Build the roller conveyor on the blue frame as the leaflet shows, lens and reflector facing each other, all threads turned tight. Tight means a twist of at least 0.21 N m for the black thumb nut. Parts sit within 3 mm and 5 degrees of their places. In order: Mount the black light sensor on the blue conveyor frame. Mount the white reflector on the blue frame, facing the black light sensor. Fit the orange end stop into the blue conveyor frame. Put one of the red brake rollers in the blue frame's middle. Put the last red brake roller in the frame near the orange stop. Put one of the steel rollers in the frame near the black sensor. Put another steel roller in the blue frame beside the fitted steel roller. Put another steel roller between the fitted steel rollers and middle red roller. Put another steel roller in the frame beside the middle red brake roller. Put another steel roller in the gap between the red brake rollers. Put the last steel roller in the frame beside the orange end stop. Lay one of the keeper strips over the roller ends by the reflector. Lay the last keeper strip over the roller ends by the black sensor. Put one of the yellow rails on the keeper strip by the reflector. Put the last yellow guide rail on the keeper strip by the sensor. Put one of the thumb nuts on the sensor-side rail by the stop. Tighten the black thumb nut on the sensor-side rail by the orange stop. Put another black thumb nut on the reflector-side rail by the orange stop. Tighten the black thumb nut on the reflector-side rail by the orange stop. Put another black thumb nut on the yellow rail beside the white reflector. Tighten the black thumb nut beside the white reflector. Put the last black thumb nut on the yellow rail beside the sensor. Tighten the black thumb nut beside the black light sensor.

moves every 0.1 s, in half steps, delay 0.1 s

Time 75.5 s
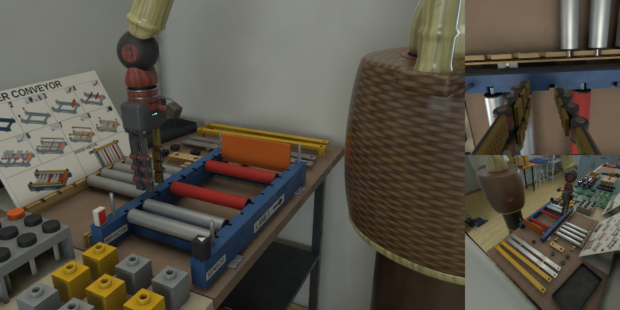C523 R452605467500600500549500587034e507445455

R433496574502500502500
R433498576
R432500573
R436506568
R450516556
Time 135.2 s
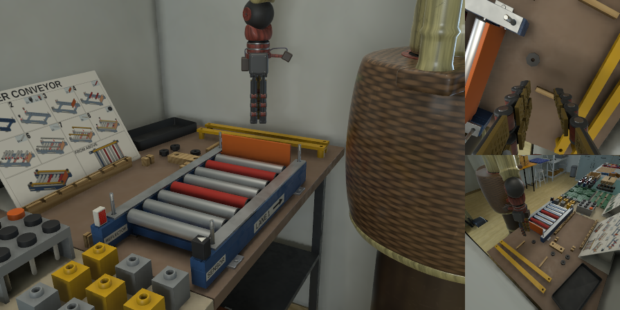C523 R518594553500600500510500600032e550435510

R506520604502536500500
R505536596502536500500
R505552581502534500500
R505560549502526500500
R502558518502516500500
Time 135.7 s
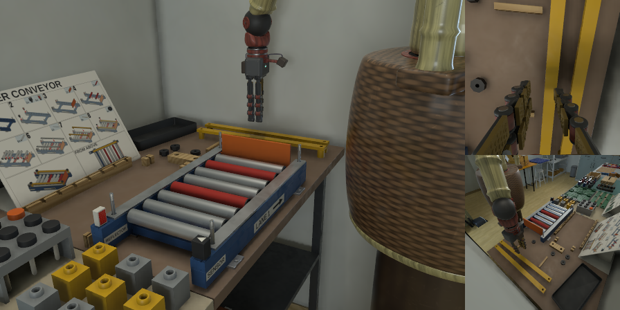C523 R519604579500600499542501591032e551453524

R502542500504508501500
R501524496
R501508496
Re487506520
hold
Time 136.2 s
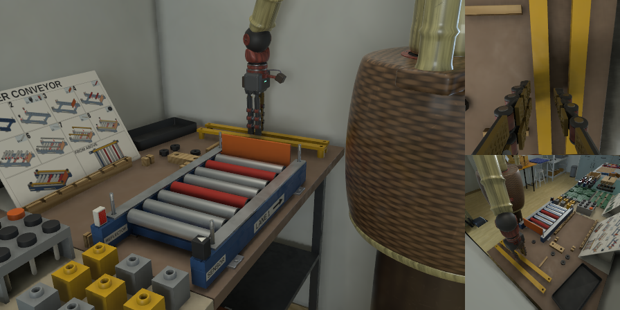C523 R519613580500600501547500588032e550458525

Re490506517
Re490506517
Re490506517
R502498498
R502506498
R502516498
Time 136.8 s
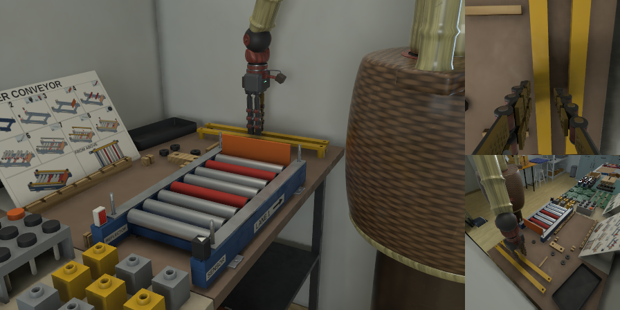C523 R519613580500600501547499589032e550459526

R500524498
R500526498
R502520498
R502510498
R502502500
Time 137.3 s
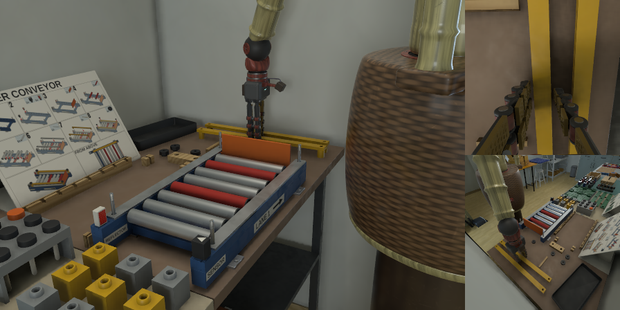C523 R519620580500600501547500589032e549464527

hold
hold
R500496498500500500468
hold
hold
hold
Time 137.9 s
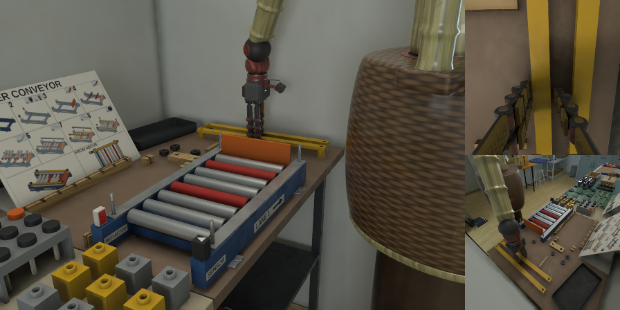C523 R519620580500600501547500589032e549464527

hold
hold
hold
hold
hold
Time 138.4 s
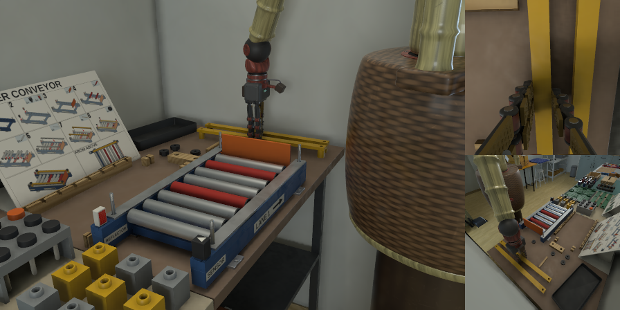C523 R519620580500600501547499589024e549464527

hold
hold
hold
R502482498
R501466496
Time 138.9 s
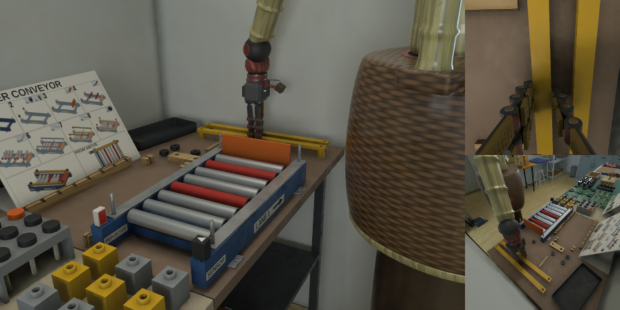C523 R519620580500600501546500589023e549463527

R497444494500498500500
R492426485500492500500
R482414465500484500500
R471414446498476500500
R461426432498468500500
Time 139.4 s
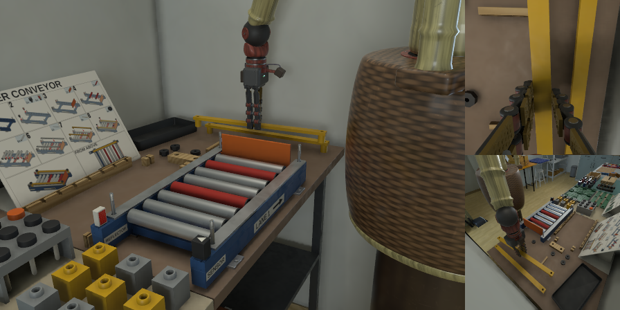C523 R517606576499600501541499591023e549450522

R456442423498464500500
R454456421498464498500
R454464421500462500500
R454472421500462500500
R456478419498464500500
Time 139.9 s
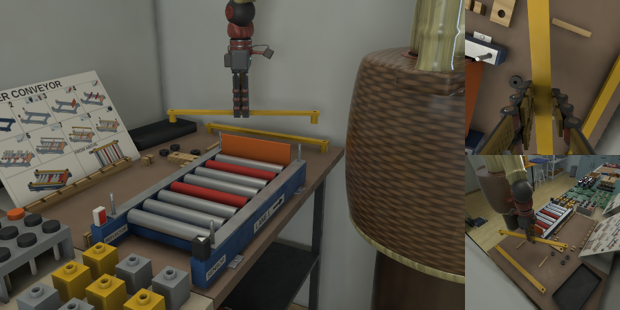C523 R505591556500600501508499600023e543436508

R456482421498464500500
R456484423498462502500
R458486424498462500500
R458488424500464500500
R456490421500464502500
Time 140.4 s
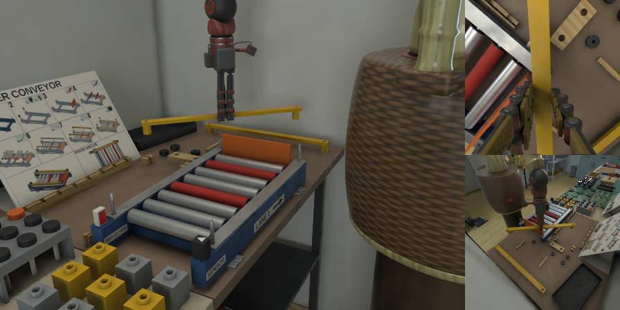C523 R491588533500600501469499595023e534430492

R458494422498462502500
R458494424498462500500
R456494423500464500500
R456494421500464502500
R456496421498462502500
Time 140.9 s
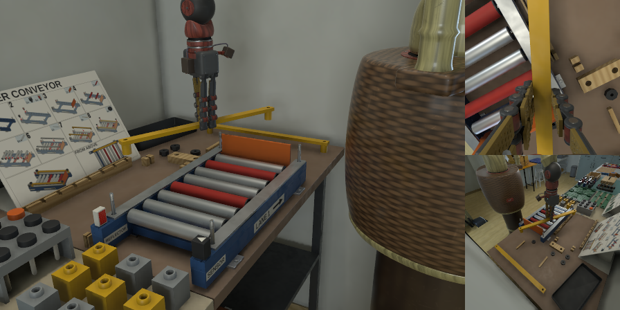C523 R479587513500600501440499580023e528429482

R458496424498464502500
R459498428500466500500
R466500441500472500500
R474504454498478502500
R486508472498486502500
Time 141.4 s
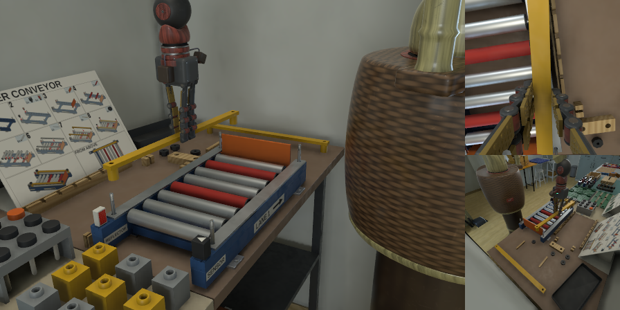C523 R467588492500600501416499554023e520430469

R498510488
R502506498
R502498500500500502500
hold
hold
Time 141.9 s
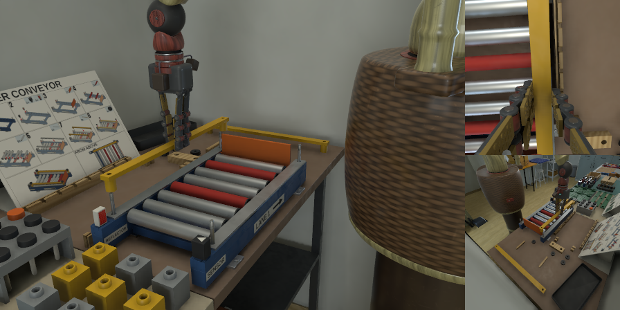C523 R465591489499600500414499550023e518432469

R498498498500496500500
R494500499500494502500
R496500499
R500496500
hold
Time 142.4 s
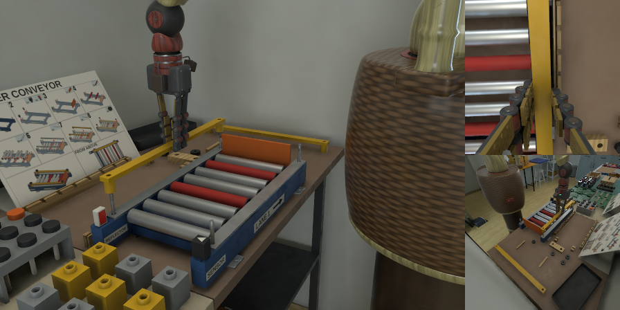C523 R464592489498600500412499548023e518433469

hold
hold
hold
R502498498
R504502499
R504504501
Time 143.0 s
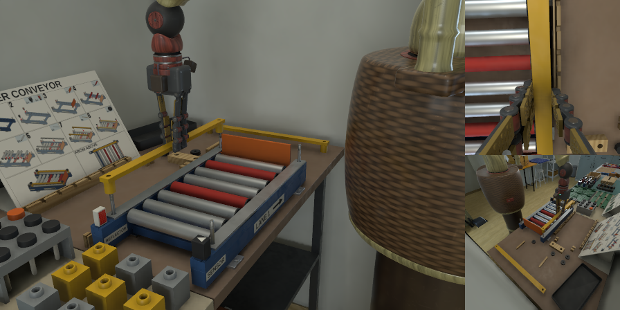C523 R464592489498600500412498548023e518433469

R502506500
R502504500
hold
hold
hold
hold
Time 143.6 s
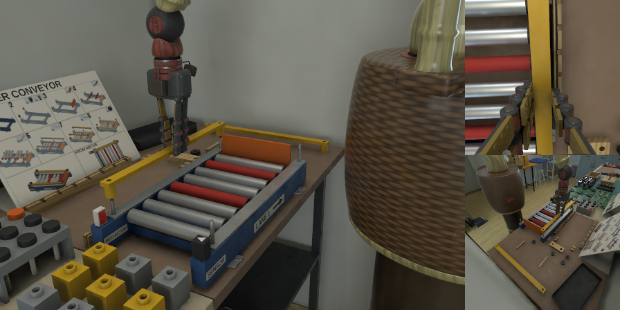C523 R464594489498600500412499548023e517435469

R502504498
R502514498
R502524500
R502526500
R502524500
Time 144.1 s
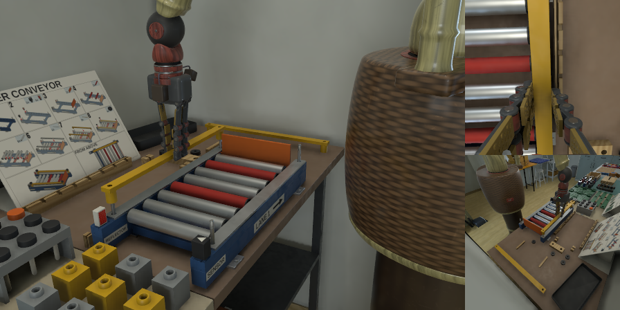C523 R464599489499600500412499548023e514439470

R504518499
R504510499
R502504500
R502500500
hold
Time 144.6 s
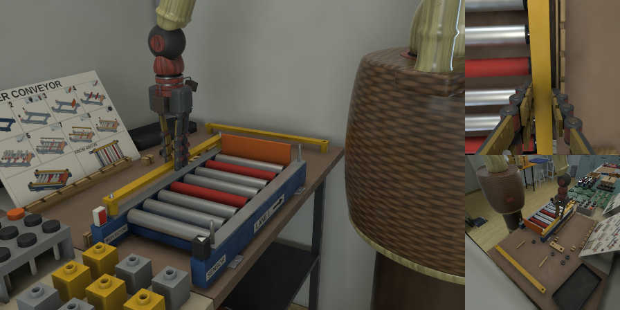C523 R464604489499600500413499548023e513443470

hold
R504496499500500500510
R504496499500500500509
hold
R502496500
hold
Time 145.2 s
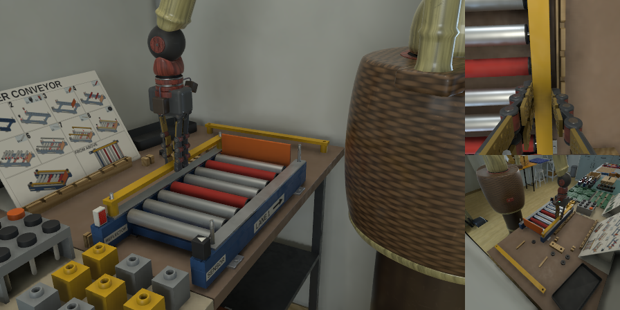C523 R464604489499600500412499548025e513443470

hold
hold
hold
R504478499
R506460503500502500500
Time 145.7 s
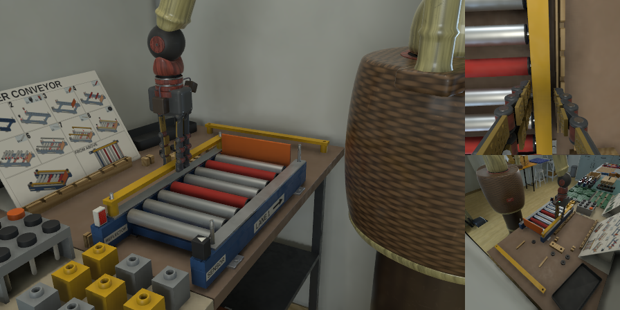C523 R464603489499600500412499548032e513442470

R515450520500512500500
R531454542500522500500
R541464566500530500500
R552480582500534500500
R553490588500536500500
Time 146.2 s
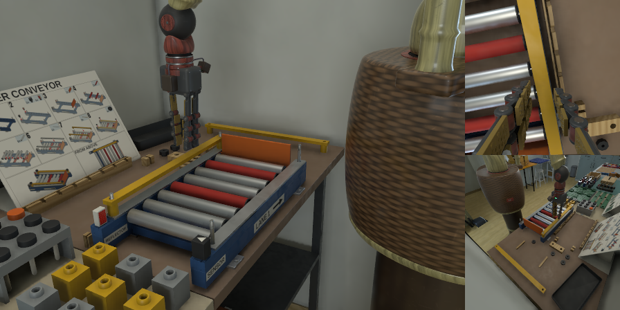C523 R472593503498600501425498566032e522434477

R555496588500536500500
R555496588500536498500
R555496586500536498500
R555496588502536500500
R555496588502536500500
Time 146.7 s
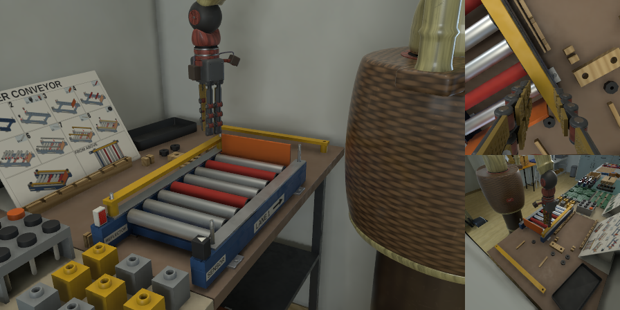C523 R485593525499600500449499586032e529434490

R555496588500536498500
R555498588500536498500
R553498588502536500500
R555498586502536500500
R555498588502536498500
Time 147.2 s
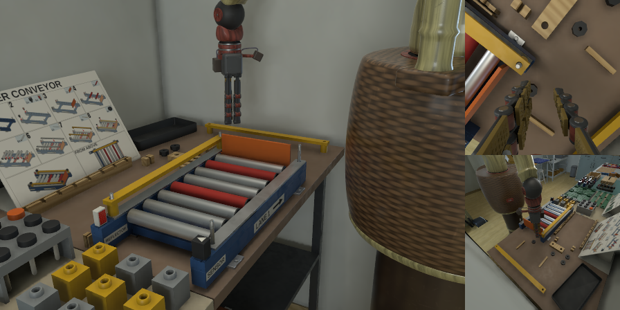C523 R501593552499600500485500599032e541437506

R555500588500536498500
R555504588500536500500
R555510588502536500500
R553516586502536498500
R551524584502536498500
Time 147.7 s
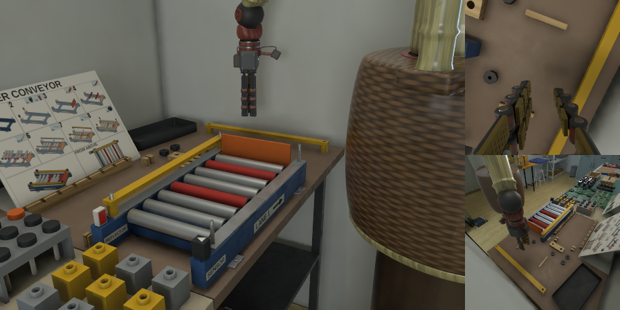C523 R515596577499600500519500598032e550445519

R548538575502536500500
R542550564502534500500
R528554544502528500500
R515550524502522500500
R505536507502514500500
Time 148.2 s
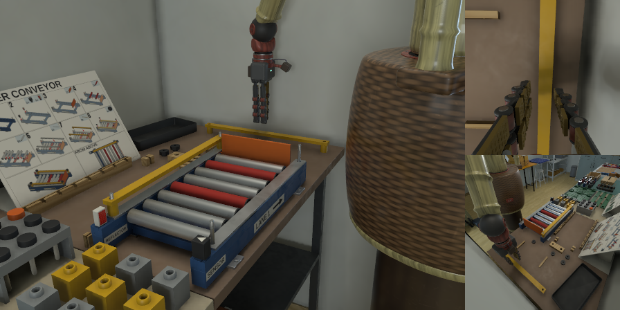C523 R525610592499600499547501588032e555460530

R500520500502506500500
R499508496
hold
hold
hold
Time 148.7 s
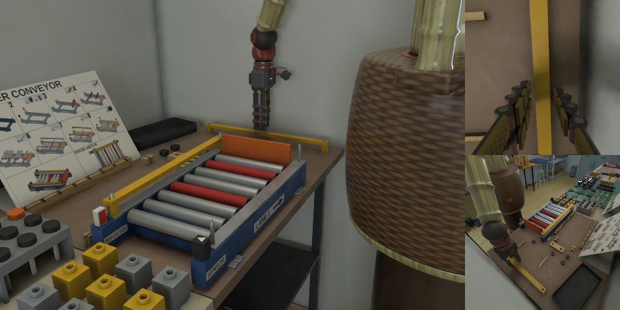C523 R525613592499600500549500587032e555463530

hold
hold
hold
R498496498
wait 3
R503506496
R503516496
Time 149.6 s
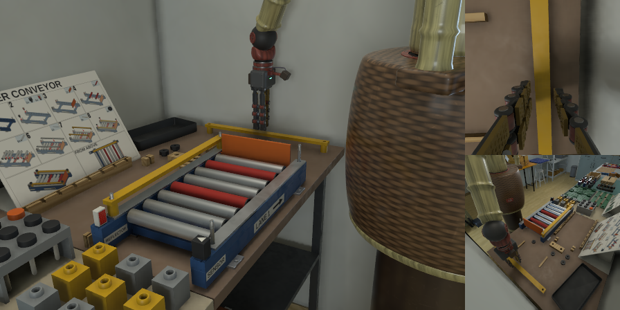C523 R524614592499600500549500587032e555464531

R502524498
R500524500
R500520498
R500510498
R500502498
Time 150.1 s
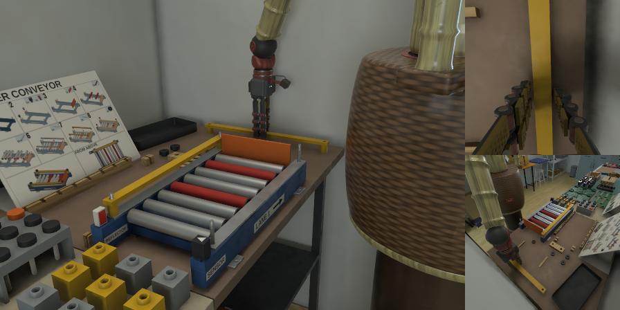C523 R524620592499600500549500587032e554469532

hold
hold
R502496498500500500468
hold
hold
R500496498
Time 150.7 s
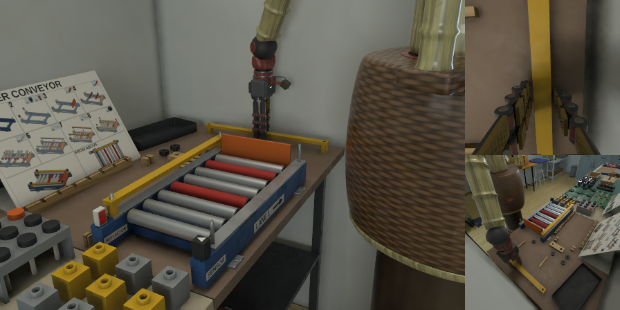C523 R525620592499600500549500587032e554469532

hold
hold
hold
hold
hold
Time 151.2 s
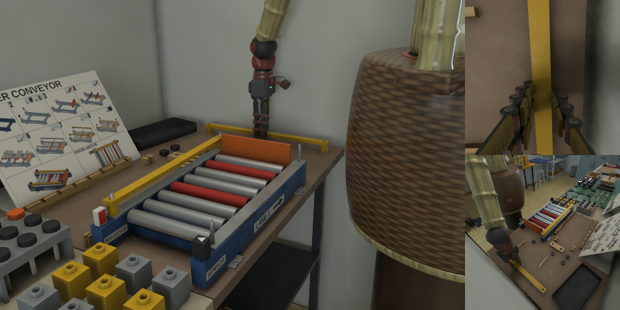C523 R525620592499600500549500587023e554469532

hold
hold
hold
R500482498
R501466496
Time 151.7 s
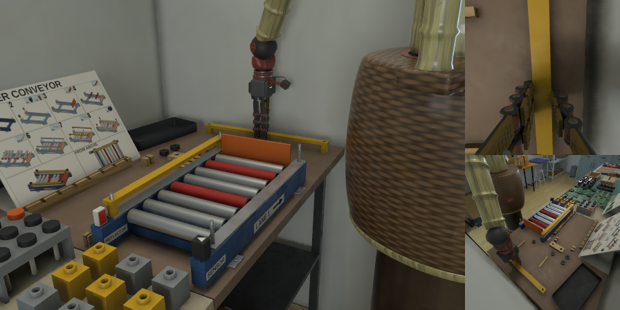C523 R525620592499600500549500587023e554468532

R499444492502498500500
R500426482500496500500
R499416462500488500500
R496416439498480498500
R495426421498474498500
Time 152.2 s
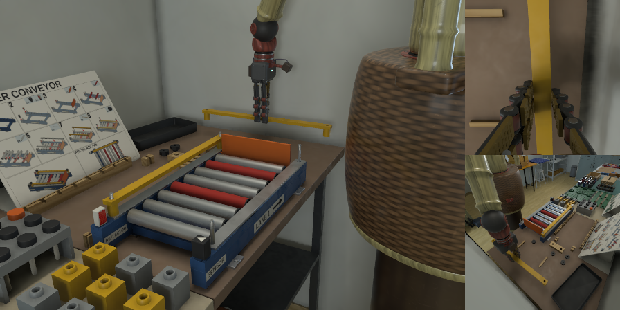C523 R524604586499600501543499590023e555454527

R494438410498470500500
R493452400498468500500
R494462396498466498500
R494472394498466498500
R494476394498466500500
